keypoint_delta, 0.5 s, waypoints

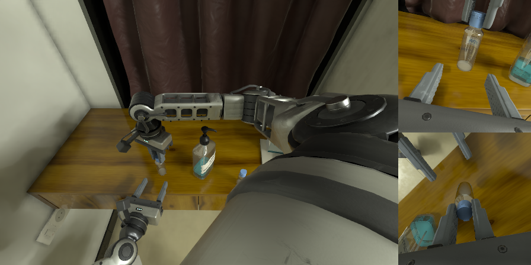R -138 459 340, 0 100 0, -88 0 47, 21. L -151 529 279, 18 18 97, 98 0 -18, 62. Base. Head -48 45. Camera 1338, 0 71 71, 100 0 0

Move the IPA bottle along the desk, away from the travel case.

R495524489491501503509501494 B500500500
